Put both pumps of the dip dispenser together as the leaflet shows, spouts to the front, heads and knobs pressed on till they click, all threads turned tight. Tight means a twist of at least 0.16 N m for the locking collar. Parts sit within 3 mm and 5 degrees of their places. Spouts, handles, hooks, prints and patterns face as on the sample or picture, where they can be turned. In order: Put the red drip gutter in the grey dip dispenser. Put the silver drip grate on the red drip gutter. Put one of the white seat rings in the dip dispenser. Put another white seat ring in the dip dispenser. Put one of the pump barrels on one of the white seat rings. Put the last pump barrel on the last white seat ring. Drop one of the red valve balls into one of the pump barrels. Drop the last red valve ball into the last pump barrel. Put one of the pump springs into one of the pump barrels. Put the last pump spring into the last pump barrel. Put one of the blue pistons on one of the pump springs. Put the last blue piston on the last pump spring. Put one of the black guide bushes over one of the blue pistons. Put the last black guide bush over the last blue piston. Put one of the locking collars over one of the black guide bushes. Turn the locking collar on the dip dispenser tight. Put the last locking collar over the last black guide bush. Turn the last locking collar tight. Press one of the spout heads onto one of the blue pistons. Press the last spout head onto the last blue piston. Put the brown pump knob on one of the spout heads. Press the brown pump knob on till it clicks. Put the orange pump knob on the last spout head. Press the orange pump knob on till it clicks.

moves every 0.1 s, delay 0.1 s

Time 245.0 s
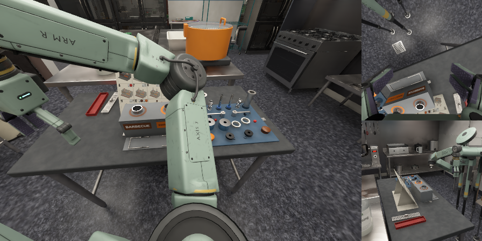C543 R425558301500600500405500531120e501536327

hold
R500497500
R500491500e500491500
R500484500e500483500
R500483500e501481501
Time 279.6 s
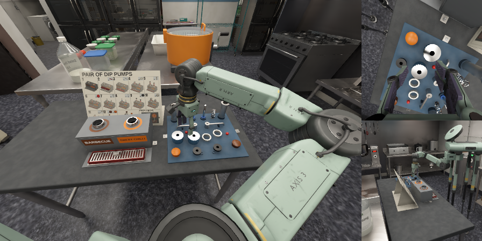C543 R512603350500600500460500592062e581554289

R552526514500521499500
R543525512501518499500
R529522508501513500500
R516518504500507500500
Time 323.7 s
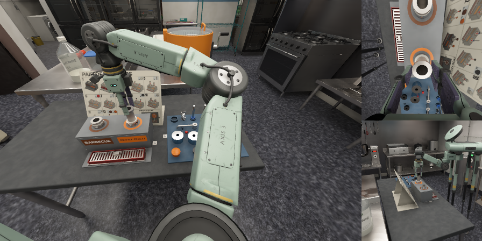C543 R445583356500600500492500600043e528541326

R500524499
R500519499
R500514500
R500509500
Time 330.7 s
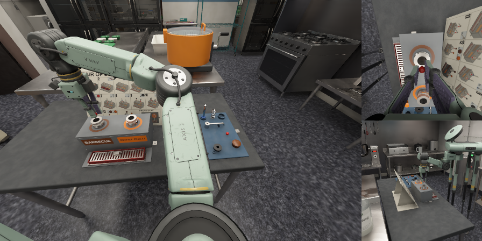C543 R408585352500600499493501600013e493544330

R499514501
R501511501501500500500
R501507500
hold
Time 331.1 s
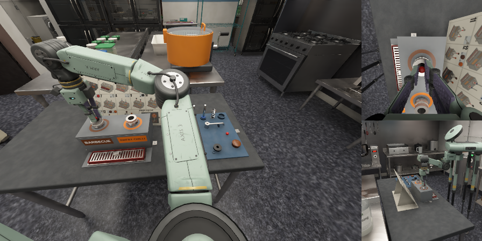C543 R408590353500600500492500600013e494546331

R500500500
hold
R500500500500500500514
R500500500
hold
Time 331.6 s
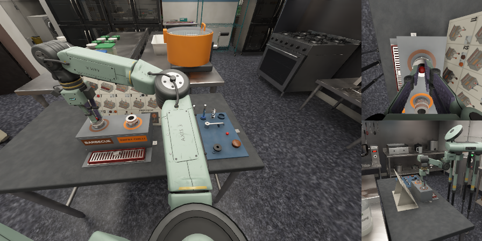C543 R408590353500600500492500600019e494546331

hold
R500498500
R502492500
R507484500
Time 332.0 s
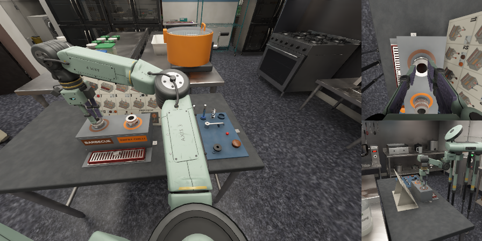C543 R408588353500600500492500600027e494546331

R524479501
R543479503500500500504
R557486504
R562494504499500500500
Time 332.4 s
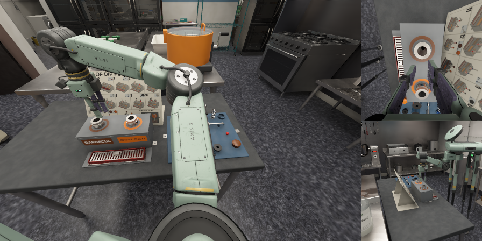C543 R424581353500600501492499600031e508542330

R562500504
R563503504e556508493
R563506504
R563508504
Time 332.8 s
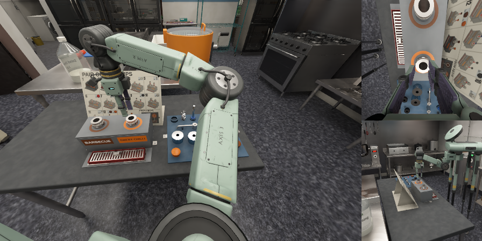C543 R450582355499600501492499600031e533545326

R562509503
R563510504
R562511504e548503472
R561512504e544499468
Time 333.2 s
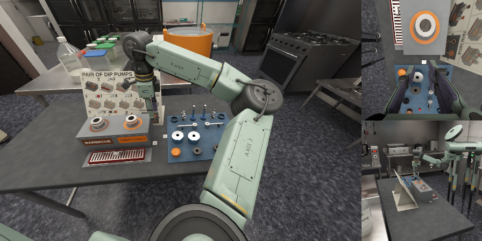C543 R479586356499600500492500600031e555549317

R561512503e541505468
R562513504e538509468
R560514504e534500464
R560515504e531501464
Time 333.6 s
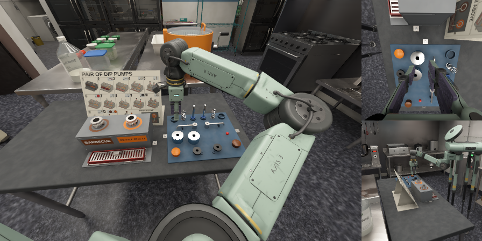C543 R502591357499600500492500600031e571550302

R561516503
R560517504
R561518504
R560519503e518502468
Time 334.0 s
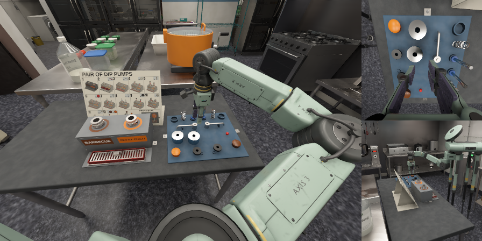C543 R531599359499600500492500600031e582556289

R560520503e515499469
R559522504e513506475
R556525504
R550526503
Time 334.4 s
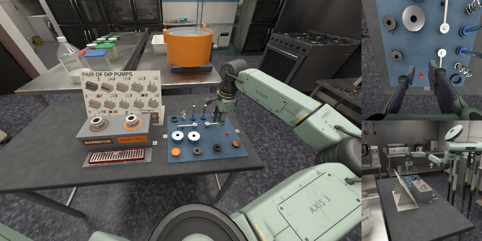C543 R552608360499600500492500600031e588559278

R536524502
R521522501
R509517501
R502512500
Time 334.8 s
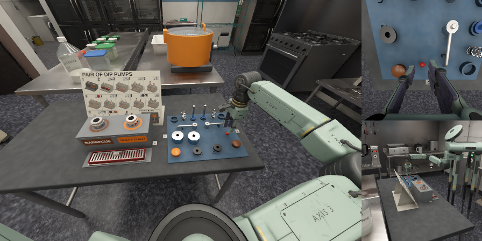C543 R563617360499600500492500600031e590564274

R499506501
hold
hold
hold
R500508500
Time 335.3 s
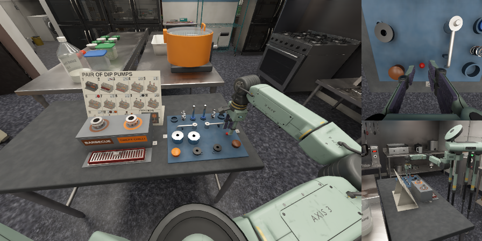C543 R563619360500600500492500600031e590565274

R500515500
R500517500
R500512500500500500478
R500507500
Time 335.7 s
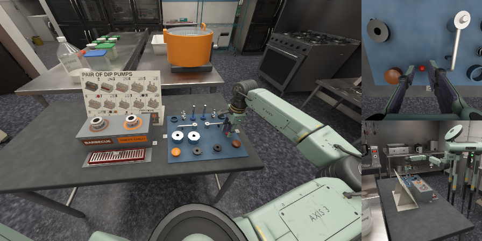C543 R563624360500600500492500600031e590567274

hold
hold
hold
hold
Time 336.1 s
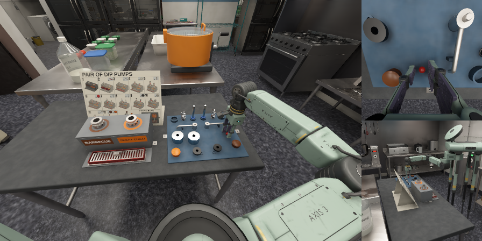C543 R563625360500600500492500600019e590568274

hold
hold
hold
hold
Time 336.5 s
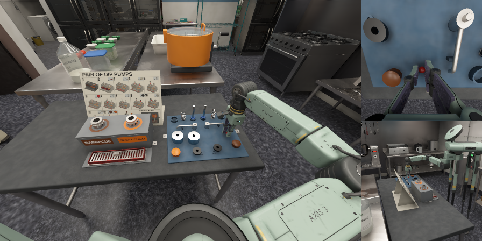C543 R563625360500600500492500600014e590568274

R500500500500500500494
hold
R500498500
R498491500
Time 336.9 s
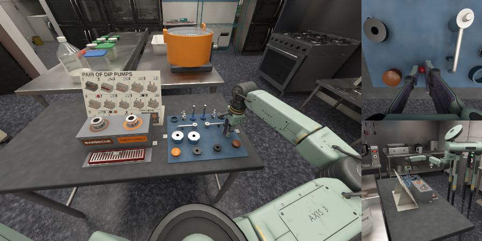C543 R563624360500600500492500600013e590568274

R493481499
R476472499
R459466498
R447468497
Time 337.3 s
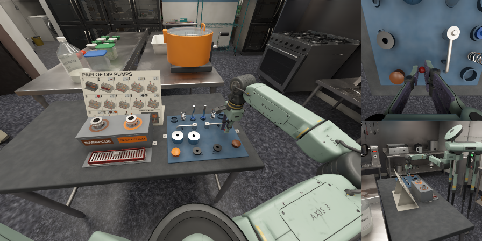C543 R551612360500600500492500600013e589562277

R442472497
R440475497
R439477497
R437478497
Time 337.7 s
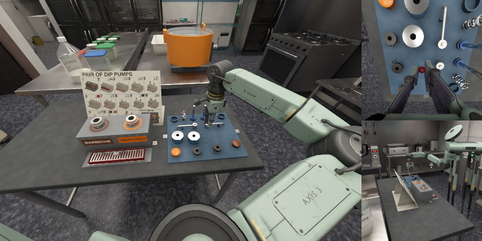C543 R525602359500600500492500600013e582554287

R436480497
R436481497
R437482497
R438483497
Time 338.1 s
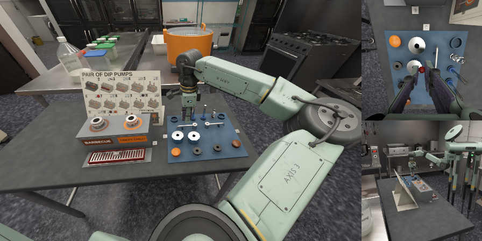C543 R502595358500600500492500600013e570546301

R437484497
R435485497
R436486497e456491530
R435488497e453503533
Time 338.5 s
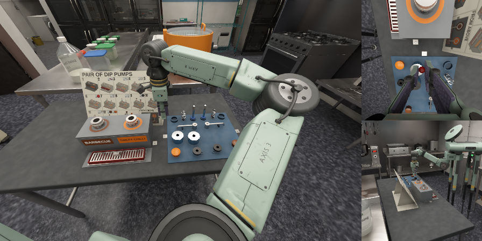C543 R475588357500600499492501600013e553540314

R436490497e451504530
R440493497
R451497497
R467503498
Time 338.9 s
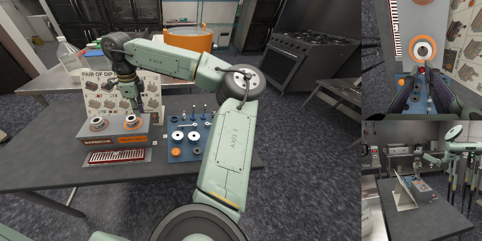C543 R450585356500600499492501600013e533540324

R483509500
R494511500
R499511500
R501506500
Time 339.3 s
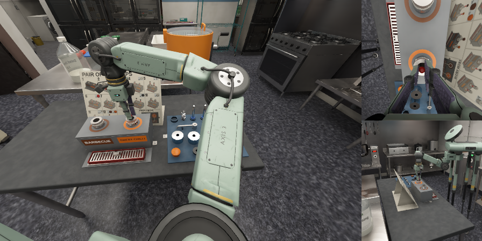C543 R445589355500600500492500600013e530541326

hold
R500500500
hold
R500500500500500500514
hold
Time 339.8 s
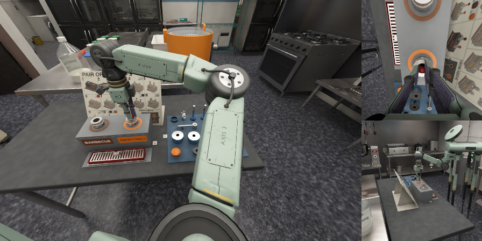C543 R445590355500600500492500600014e530542326

hold
hold
R500498501
R502491502
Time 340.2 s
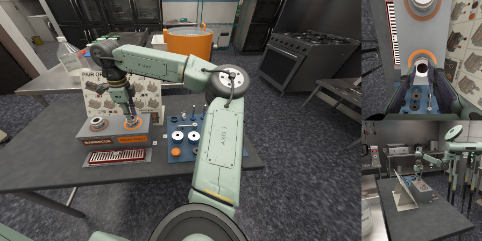C543 R445589356500600500492500600027e530542326

R507484504500500500513
R523484513
R539489524
R551498531
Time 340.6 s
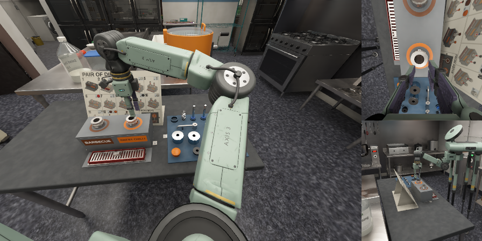C543 R455583361500600500492500600038e535540324

R554507532
R555515533
R554518533
R554521532
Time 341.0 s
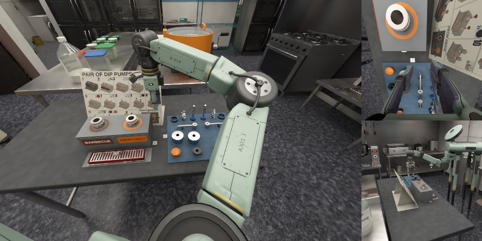C543 R477588374499600499492501600040e547546320

R553523532
R551526531
R546527528
R536526521
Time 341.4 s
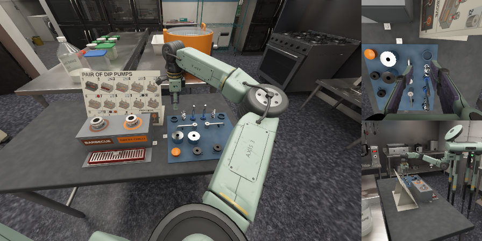C543 R501600388499600499492501600040e555553318

R523523514501500499500
R510518507
R503512502
R500507500
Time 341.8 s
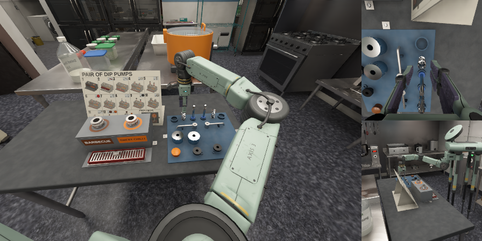C543 R505607391500600500492500600040e557557318

hold
hold
hold
R500504500
R500510499
